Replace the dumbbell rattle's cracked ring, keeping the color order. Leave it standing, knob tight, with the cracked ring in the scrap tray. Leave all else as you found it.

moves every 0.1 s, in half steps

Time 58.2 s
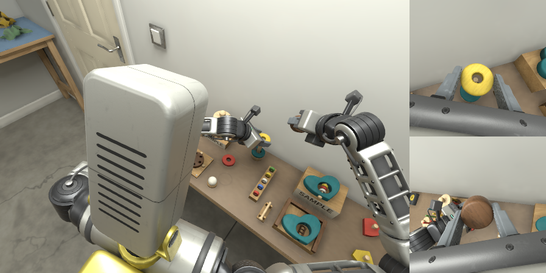C550 R571611355496568573593528478048e597613260 L561656378574560529537500407054e452640373

L500530500
L498538499
L500544500
L500550500
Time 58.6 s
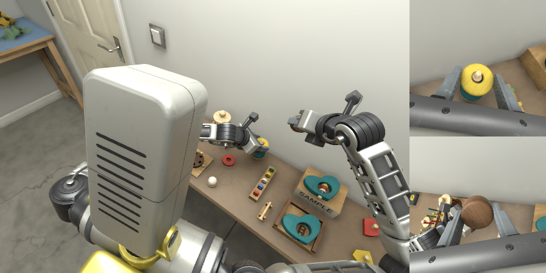C550 R571611355496568573593528478048e597613260 L562662378574560529537500407054e451645372

L500550500
L500540500
L498528499
L498514499
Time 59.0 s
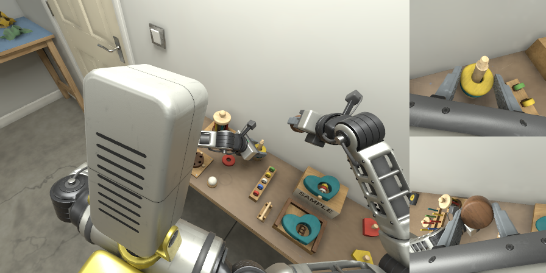C550 R571611355496568573593528478048e597613260 L562673378574560529537500407054e450650371

L500504500500500500520
hold
hold
hold
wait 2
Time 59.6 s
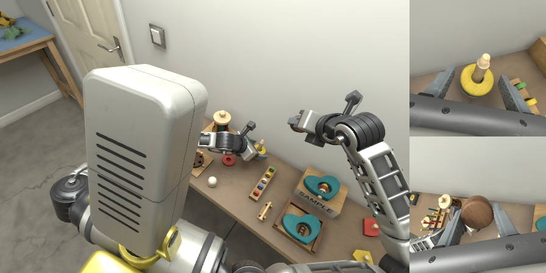C550 R571611355496568573593528478048e597613260 L562673378574560529537500407074e450650371

L491494496
L480488491
L464478487e470490513
L450472481e460486518
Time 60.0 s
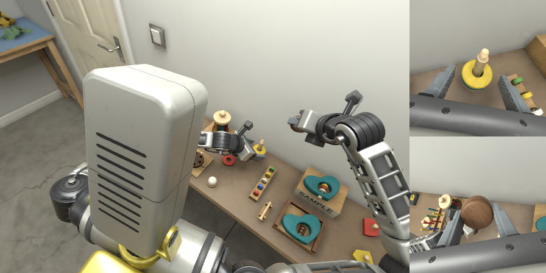C550 R571611355496568573593528478048e597613260 L558671376574560529537500407074e446649372

L433480478499496502500
L421494477498490504504
L414510478498486504500
L411520479498484504500
